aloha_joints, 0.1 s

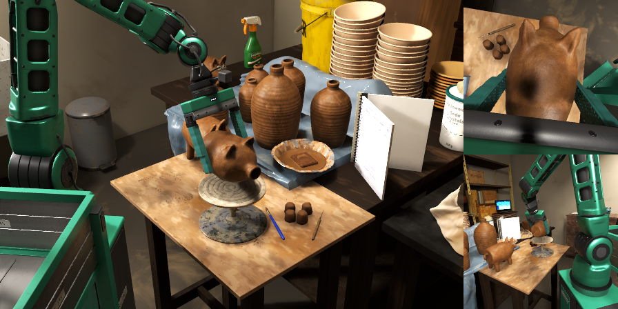R joints 6 5 -46 130 31 39 62, 384 -470 179, -33 -33 -88, -71 70 0, 108. Camera -724 -623 830, 86 11 -49, 12 -99 -2
[0.096, 0.085, -0.808, 2.265, 0.536, 0.675, 1.084, 0.84]

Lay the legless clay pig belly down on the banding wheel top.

[0.094, 0.081, -0.807, 2.264, 0.542, 0.676, 1.081, 0.75]
